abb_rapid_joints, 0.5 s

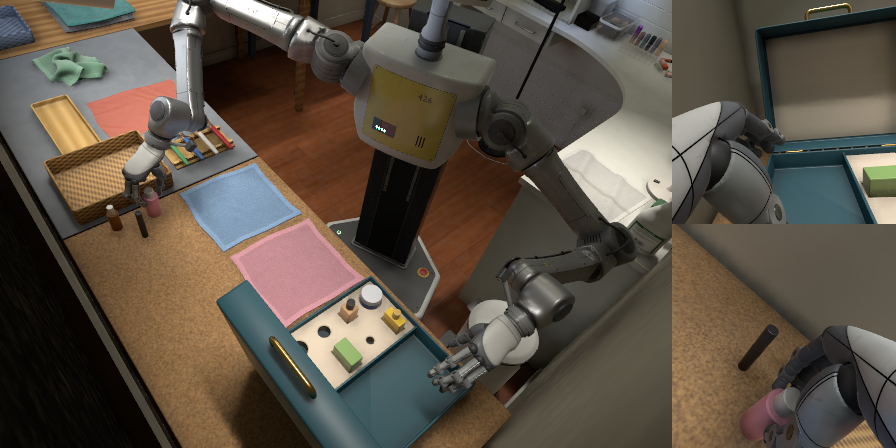R joints 69 101 -103 122 33 -37 88, 543 -511 67, 0 0 -100, 96 -26 0, 32, tips 15 27 134, 26 75 135, 7 74 135, -11 43 68. L joints 10 64 -9 124 58 -41 45, 615 323 151, 27 -54 -80, -94 5 -34, 104, tips 9 10 133, 25 -112 135, 6 -113 135, -11 -113 131. Torso joints 641. Base. Camera 1119 235 1016, -61 -23 -76, -46 88 11
T_ROB_R: MoveAbsJ [68.6,100.9,-103.4,122.0,33.1,-37.2,88.3], vmax, fine, tool0;
T_ROB_R: g_MoveTo 31.5;
T_ROB_R: Set_thumb [14.7,26.9,134.0];
T_ROB_R: Set_index [25.7,74.8,134.8];
T_ROB_R: Set_middle [6.9,74.4,135.1];
T_ROB_R: Set_ring [-10.7,43.5,67.8];
T_ROB_L: MoveAbsJ [10.3,63.6,-9.5,123.7,58.0,-41.2,44.7], vmax, fine, tool0;
T_ROB_L: g_MoveTo 103.7;
T_ROB_L: Set_thumb [8.8,10.0,133.1];
T_ROB_L: Set_index [24.9,-112.4,134.9];
T_ROB_L: Set_middle [6.5,-112.6,135.3];
T_ROB_L: Set_ring [-11.3,-113.3,131.3];
Set_torso [640.8];
Set_base [0.0,0.0,0.0];

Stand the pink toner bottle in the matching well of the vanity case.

T_ROB_R: MoveAbsJ [70.5,101.2,-102.2,125.3,35.3,-41.0,87.7], vmax, fine, tool0;
T_ROB_R: g_MoveTo 16.5;
T_ROB_R: Set_thumb [14.7,38.0,132.0];
T_ROB_R: Set_index [25.3,69.7,134.7];
T_ROB_R: Set_middle [6.9,68.4,134.1];
T_ROB_R: Set_ring [-10.6,44.6,61.8];
Set_base [0.0,0.1,0.0];
